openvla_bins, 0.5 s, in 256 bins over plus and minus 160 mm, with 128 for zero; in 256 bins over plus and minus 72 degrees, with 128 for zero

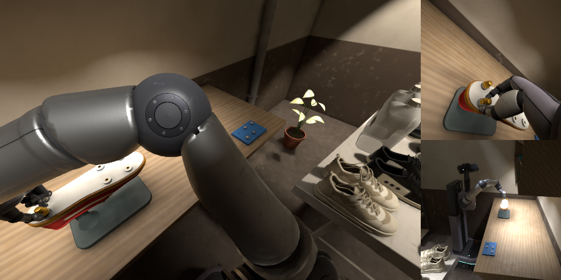R -359 149 328, 0 71 70, -35 -66 67, 6, tips 12 26 105, 13 52 105, 5 38 53, -9 36 47. Base. Head -36 44. Camera 510, 0 -71 -70

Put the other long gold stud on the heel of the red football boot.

113 132 123 128 127 127 41 128 123 129 128 133 128 128 128 128 128 128 128 128 128 128 128 128
